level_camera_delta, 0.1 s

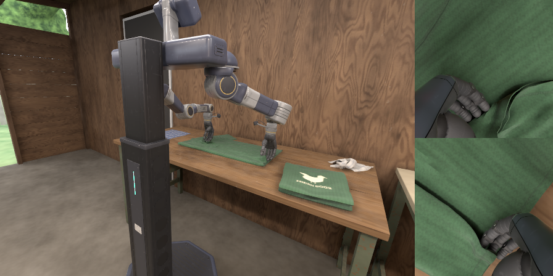R 339 400 1093, -42 71 -57, 42 71 57, 45, tips 15 17 124, 21 77 125, 4 77 125, -12 77 122, -28 79 109. L 3 401 1444, -35 81 -47, -48 -59 -65, 44, tips 15 -17 124, 21 -77 125, 4 -77 125, -12 -77 122, -28 -79 109. Base. Camera 1243, 1 26 97, 100 -2 0

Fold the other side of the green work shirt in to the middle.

R503500503502500499499t500500500i500500500m500500500r500500500l501500500 L498500501506500495499t500500500i500500500m500500500r500500500l500500500 B500500500
